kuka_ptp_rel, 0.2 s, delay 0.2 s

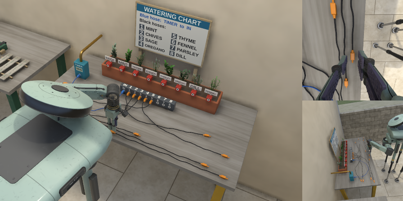R joints -86 108 73 137 -114 -88 -151, 523 67 69, 0 0 -100, -99 -13 0, 26. Torso joints 592. Base. Camera -371 -660 1320, 64 36 -67, 54 -84 6

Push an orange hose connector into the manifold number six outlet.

PTP_REL {A1 0.15, A2 -0.41, A3 1.24, A4 0.51, A5 1.20, A6 0.63, A7 -0.28}
SET_base({forward 0.0, left 0.2, turn_left 0.01})
